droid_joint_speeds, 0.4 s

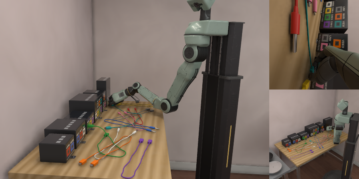R joints 69 22 87 42 -63 -111, 435 -605 15, 26 -75 -61, 94 34 0, 15, tips 19 33 149, 20 83 151, 8 53 89, -13 48 79. Torso joints 551. Base. Camera 863 1182 525, -32 -93 -20, -95 32 1

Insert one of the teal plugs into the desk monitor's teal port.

[0.00, 0.00, 0.01, 0.00, -0.01, 0.01, 0.96, 0.000, 0.010, 0.000, 0.003, -0.021, -0.001, 0.000, 0.000, 0.000, 0.000, 0.000, 0.000, 0.000, 0.000, 0.000, 0.000]
